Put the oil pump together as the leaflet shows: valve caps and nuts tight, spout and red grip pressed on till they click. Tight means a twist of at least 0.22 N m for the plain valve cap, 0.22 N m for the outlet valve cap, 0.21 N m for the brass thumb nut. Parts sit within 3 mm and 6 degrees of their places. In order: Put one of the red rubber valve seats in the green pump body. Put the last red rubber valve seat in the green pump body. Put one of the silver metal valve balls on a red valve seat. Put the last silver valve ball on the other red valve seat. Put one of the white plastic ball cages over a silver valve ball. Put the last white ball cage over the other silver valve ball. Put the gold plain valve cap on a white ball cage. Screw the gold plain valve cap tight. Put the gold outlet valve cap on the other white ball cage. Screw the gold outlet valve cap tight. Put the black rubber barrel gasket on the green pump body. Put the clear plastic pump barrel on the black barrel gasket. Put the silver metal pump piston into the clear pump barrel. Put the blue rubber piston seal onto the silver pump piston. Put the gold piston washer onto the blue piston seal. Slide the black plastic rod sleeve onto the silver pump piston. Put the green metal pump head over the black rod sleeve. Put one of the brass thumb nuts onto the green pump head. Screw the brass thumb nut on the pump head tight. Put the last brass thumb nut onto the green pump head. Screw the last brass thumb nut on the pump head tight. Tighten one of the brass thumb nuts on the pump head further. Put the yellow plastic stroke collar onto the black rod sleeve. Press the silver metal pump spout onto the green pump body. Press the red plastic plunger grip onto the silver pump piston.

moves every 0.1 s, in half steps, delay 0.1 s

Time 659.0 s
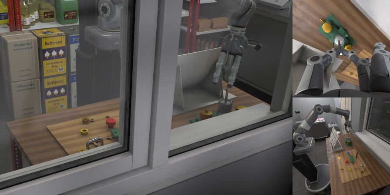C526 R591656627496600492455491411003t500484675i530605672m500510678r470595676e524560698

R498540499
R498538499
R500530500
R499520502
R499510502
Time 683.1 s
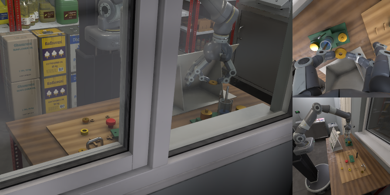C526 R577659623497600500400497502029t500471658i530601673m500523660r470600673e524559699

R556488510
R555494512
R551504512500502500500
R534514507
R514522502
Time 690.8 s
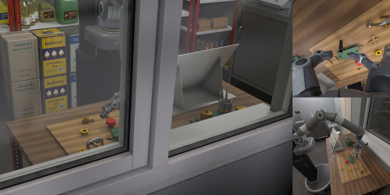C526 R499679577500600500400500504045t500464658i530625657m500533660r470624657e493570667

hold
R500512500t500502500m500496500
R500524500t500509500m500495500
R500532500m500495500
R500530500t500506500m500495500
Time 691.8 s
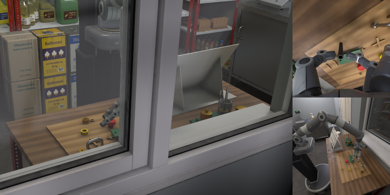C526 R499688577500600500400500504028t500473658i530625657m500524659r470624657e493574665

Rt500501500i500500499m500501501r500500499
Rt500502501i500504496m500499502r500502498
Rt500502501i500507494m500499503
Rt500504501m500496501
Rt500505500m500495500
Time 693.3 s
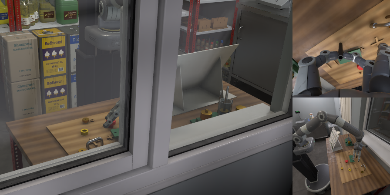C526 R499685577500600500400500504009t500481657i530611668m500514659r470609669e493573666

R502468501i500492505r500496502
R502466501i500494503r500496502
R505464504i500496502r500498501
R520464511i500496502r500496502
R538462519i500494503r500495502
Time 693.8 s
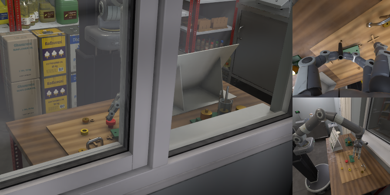C526 R501676578500600499400500504009t500481657i530603673m500514659r470605672e494568669

R557464531
R574464539r500495502
R584464544i500497501r500495502
R586464545
R582466544i500497501e525478533
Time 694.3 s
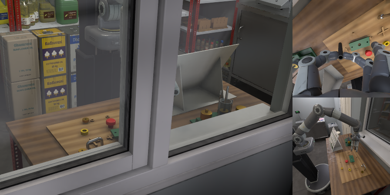C526 R519667587500600499400500504009t500481657i530597676m500514659r470597675e500561677

R581466541502498501500
R579466541
R579468541
R581466543
R584464544
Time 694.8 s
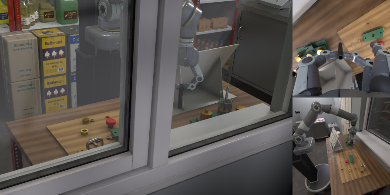C526 R543657601500600500400500503009t500481657i530595676m500514659r470595676e509556688

R584464544
R581466541
R575468539
R577468540
R582466544
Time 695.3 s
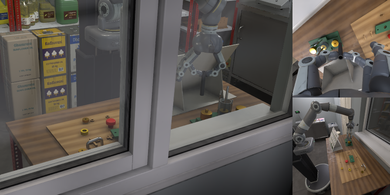C526 R565647612500600500400500503009t500481657i530595676m500514659r470595676e517555696

R586464545
R581466543
R574472539
R563482533
R551492525
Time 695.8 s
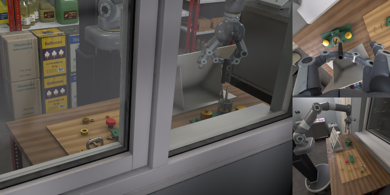C526 R585639623500600500400500503009t500481657i530595676m500514659r470595676e523558700

R530510516
R513520506
R502514501
R500504500
hold
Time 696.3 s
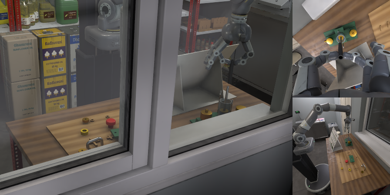C526 R591642626500600500400500503009t500481657i530595676m500514659r470595676e527561700

hold
R500510500501500503500
R498518499500500506500
R500520500
R500512500
R498506499
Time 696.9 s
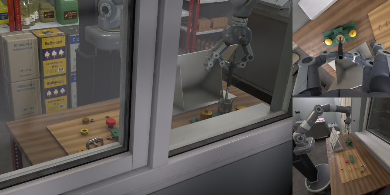C526 R591645626497600500400497503009t500481657i530595676m500514659r470595676e528563700

R499502497
R500500500
hold
R499500504
R501500503
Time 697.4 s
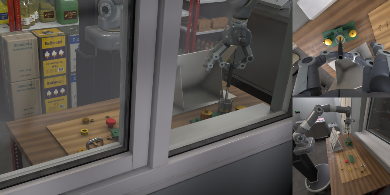C526 R590646626497600500400497503009t500481657i530595676m500514659r470595676e528563700

hold
R503500499
R501504498
R499506497
R498508499
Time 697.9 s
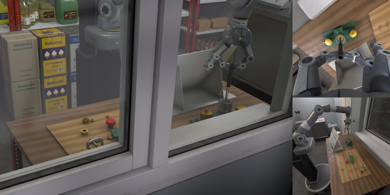C526 R591646626497600500400497503009t500481657i530595676m500514659r470595676e528563700

R497508501
hold
hold
hold
hold
R500516500
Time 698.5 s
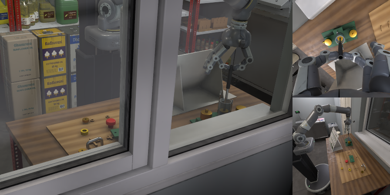C526 R590647626497600500400497503009t500481657i530595676m500514659r470595676e528563700

R500534500
R500550500
R501558498
R500562500500500500500
R498562499
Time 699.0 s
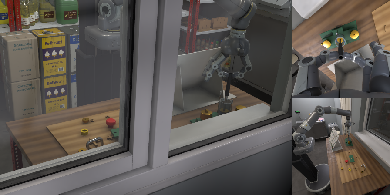C526 R591659626497600500400497503009t500481657i530595676m500514659r470595676e531567699

R500554500
R500544500
R498534499
R500524500
R500512500
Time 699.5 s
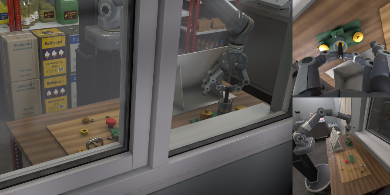C526 R590672626497600500400497503009t500481657i530595676m500514659r470595676e533571697

hold
hold
Rt500508496m500486493
Rt500503499m500495498
Rt500499500m500501500
R500498500t500498500m500502500
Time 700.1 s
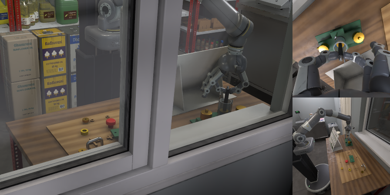C526 R591673626497600500400497503010t500481657i530595676m500514660r470595676e533571697

R500486500t500497499m500502499
R500474500t500496500m500503499
R498462499t500493500i500514492m500508500r500514493
R500460500t500496501i500520489m500507501r500520489
R500464500t500498501i500520488r500520488
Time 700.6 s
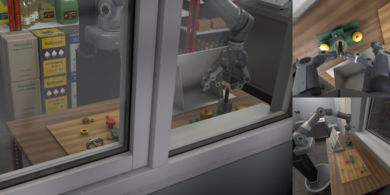C526 R591666626497600500400497503024t500474657i530605671m500522660r470606671e531568698

R500472500i500517488r500515489
R498484499i500511491r500511491
Ri500508494
Ri500504496r500505496
hold
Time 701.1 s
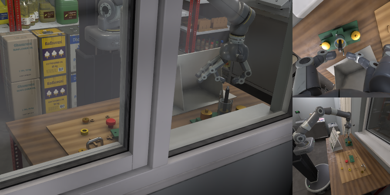C526 R590662626497600500400497503026t500474658i530625657m500524660r470624658e531567699

R500498500t500496500m500504500
R492486498500496500500t500488501i500505496m500513502
R483474494500490500500t500487504i500505496m500514505
R470470490500484500500
R460474487500478500500
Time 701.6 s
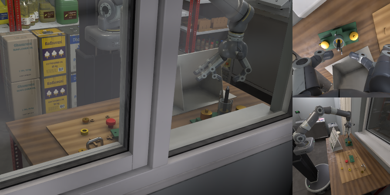C526 R587657625497600500400497496050t500463661i530624658m500537664r470625657e528564699

R454484485500476500500
R450498486502474501500t500499501
R446512484502470501500
R439522480500466500500e463478484
R428530476500460500500t500499501
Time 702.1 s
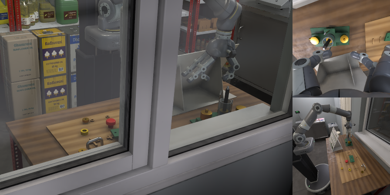C526 R573658620497600499405497468054t500461662i530625657m500538665r470625657e520557696

R418532473501456498500
R416534474501454498500
R416534475500454500500
R416536475500454500500
R414536472500454500500
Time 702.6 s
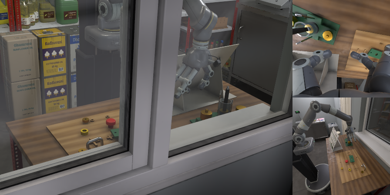C526 R550668613498600499428498430055t500460664i530625657m500538665r470625657e508553690

R411536471500452500500
R406538471500450500500
R410538473503452499500
R416536474503454499500
R418536475500454500500
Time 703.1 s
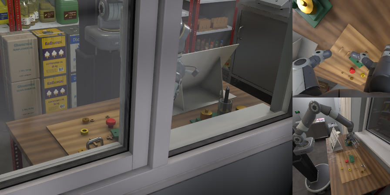C526 R526678605500600500467499405055t500460664i530625657m500538665r470625657e495554681

R416536474500454500500
R412536473500452500500
R411538471500452500500
R414536472500454500500
R422534474500458500500
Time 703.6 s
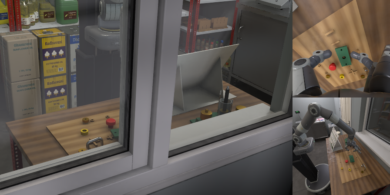C526 R502688597500600500513500401055t500460664i530625657m500538665r470625657e481558672

R435528481500464500500
R446524484500470500500
R466520489500480500500
R479520493500490500500
R492512498
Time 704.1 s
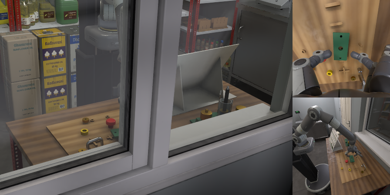C526 R489695593500600500537500407055t500460664i530625657m500538665r470625657e472563667

hold
hold
hold
hold
R500512500
R500526500
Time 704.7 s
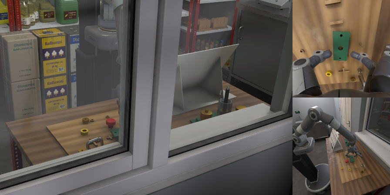C526 R489696593500600500537500407055t500460664i530625657m500538665r470625657e472564666

R500532500
R500530500
R500524500
R500518500
R500510500
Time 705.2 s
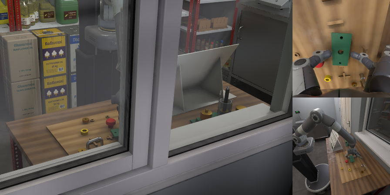C526 R489703593500600500537500407055t500460664i530625657m500538665r470625657e473568664

hold
R500500500
Rt500500499
Rt500501499m500496495
Rm500495495
Rm500495496
Rm500496499
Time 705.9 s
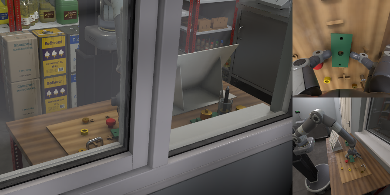C526 R489704593500600500537500407050t500460663i530625657m500534661r470625657e473568663

Rm500495500
Rm500495500
Rt500505498i500499501m500493497r500498501
Rt500511497i500495504m500487494r500495504
Rt500516495i500492507m500481491r500493506
R500500500t500514496r500492506
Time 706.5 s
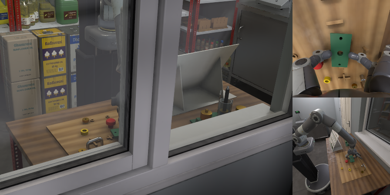C526 R489704593500600500537500407046t500462661i530622660m500531660r470622659e473568664

R500500500t500513494i500492506r500492506
R500498500i500492506m500480491r500492506
Rt500514493i500493505m500479491r500492505
R500496500i500492505r500492505
R500492500r500492505
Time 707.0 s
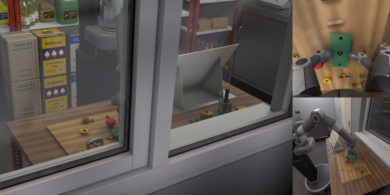C526 R489704593500600500537500407045t500462661i530611668m500531660r470609669e473568664

R500486500i500494503r500492505
R500480500i500494503r500492505
R500476500i500494503r500493503
R504472501500498500500i500493503r500496502
R519464506500492500500
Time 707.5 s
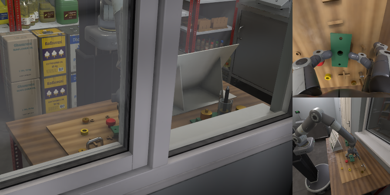C526 R489699593500600500537500407045t500462661i530601673m500531660r470598675e472565666

R536458512500484500500i500495502m500479490r500497501
R559458519502474501500
R574456524502468501500
R586456528500464500500e522478522
R589454529500462500500e522480522
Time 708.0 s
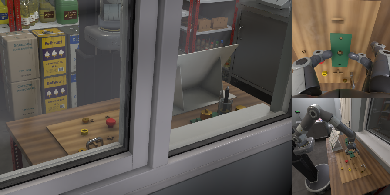C526 R504688597500600500556500417045t500462661i530595676m500531660r470594676e477558672

R586454528500462500500e525482519
R582456525500464500500e526484517
R580458524502466501500e525490514
R582458527502466501500
R584456527500464500500
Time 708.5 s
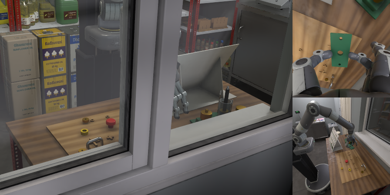C526 R527676605500600500581500442045t500462661i530595676m500531660r470594676e484554677

R587456529500464500500
R586456526500464500500
R582456525500464500500
R570462523500470500500
R561468520501474498500
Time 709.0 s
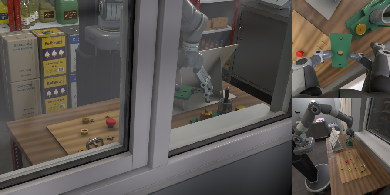C526 R550664613500600500596500473045t500462661i530595676m500531660r470594676e492553680

R551472517501478498500
R548476516500480500500
R549480516500478500500
R555486518500476500500
R563492519500472500500
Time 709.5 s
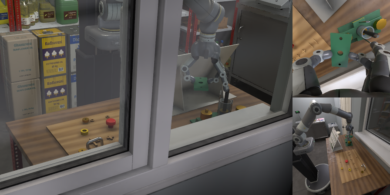C526 R563658617500600500600500493045t500462661i530595676m500531660r470594676e496554681

R576492525500468500500
R584492527500466500500
R582494527500466500500
R568504522500470500500
R551512517500478500500
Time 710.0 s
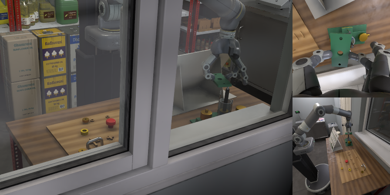C526 R585656625500600500597500526045t500462661i530595676m500531660r470594676e510563681

R530518510501486498500
R513520504
R502512501
R500504500
hold
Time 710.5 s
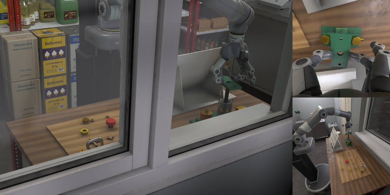C526 R591661627500600501594500534045t500462661i530595676m500531660r470594676e513566681

hold
R500508500499500504500
R502520501498500506500
R504522501498500506500
R502518501
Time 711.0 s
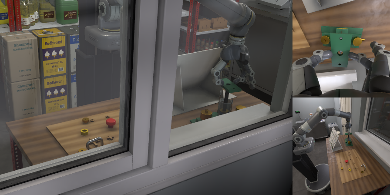C526 R592664627497600500594503534045t500462661i530595676m500531660r470594676e515569681

R499512502497500501500
R499508502
hold
hold
R500498500
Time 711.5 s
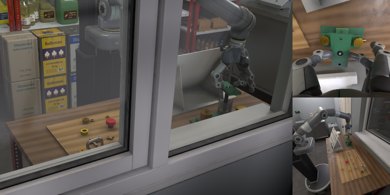C526 R592666627496600499594504534045t500462661i530595676m500531660r470594676e516569681

hold
R501500498t500514494m500478489
R499500497
hold
R497498501
R497502501
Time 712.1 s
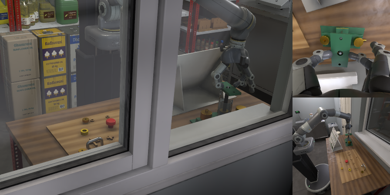C526 R592667627496600499594504534045t500462661i530595676m500531660r470594676e516569681

R500504500
hold
R502500501
hold
hold
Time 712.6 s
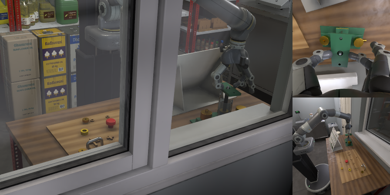C526 R592667627496600499594504534045t500462661i530595676m500531660r470594676e516570681

R497510501
R497520501
R500522500
R500516500
R500512500
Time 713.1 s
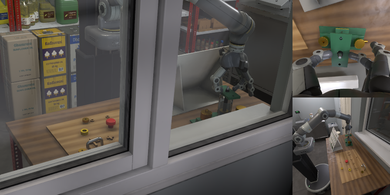C526 R592671627496600499594504534045t500462661i530595676m500531660r470594676e516571680

R500508500
hold
R499500502
R499498502
R500498500
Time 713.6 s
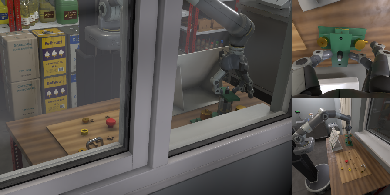C526 R592673627496600499594504534045t500462661i530595676m500531660r470594676e517572680

hold
R499500497
hold
R497500501
R499502502
R499506502
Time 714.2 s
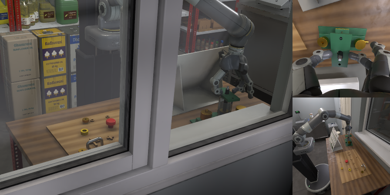C526 R592674627496600499594504534045t500462661i530595676m500531660r470594676e517572680

hold
R500500500
hold
hold
R500510500
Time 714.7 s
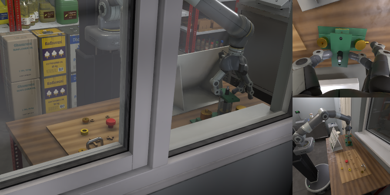C526 R592674627496600499594504534045t500462661i530595676m500531660r470594676e517572679

R500522500
R500524500
R500518500
hold
R500502500
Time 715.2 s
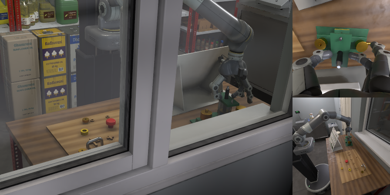C526 R592679627496600499594504534045t500462661i530595676m500531660r470594676e518574679

hold
hold
R498500499t500510496m500483491
Rt500503499m500494498
Rt500499501m500501500
R500496500500498500500t500498503m500503501
